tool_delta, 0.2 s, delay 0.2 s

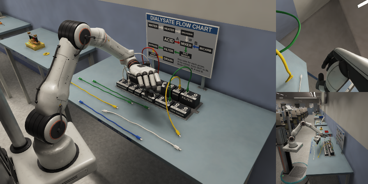R 48 646 872, 21 74 -64, 46 -65 -60, 9, tips 25 45 155, 25 89 157, 9 62 105, -14 57 94, -31 55 85. Base. Camera 836, -3 57 82, 100 5 0

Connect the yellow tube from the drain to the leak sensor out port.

R501523525523491553500i500500500m500500500r500500499l501500499 B500500500
